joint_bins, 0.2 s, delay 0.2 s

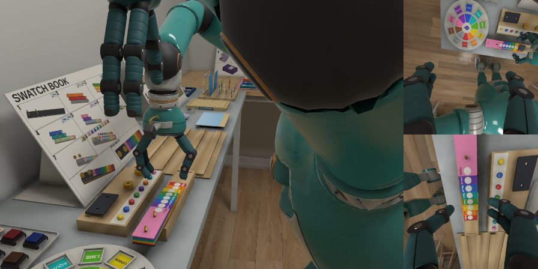R joints 152 44 -99 109 119 -71 94, 405 17 107, 1 0 -100, 99 -11 1, 61, tips 0 -40 145, 12 39 147, -12 39 147. L joints 170 85 -92 103 -47 115 -30, 376 250 346, 0 0 -100, 0 -100 0, 126, tips 0 75 145, 12 -74 147, -12 -74 147. Torso joints 338. Base. Camera 265 625 431, 9 -93 -36, -99 -10 0

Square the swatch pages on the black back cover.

127 127 128 129 127 129 129 123 128 129 128 128 127 128 128 128 128 128 128 128 128 128 128 128 255 128 128 128 128 128 128 128 128 128 128 128 128 128
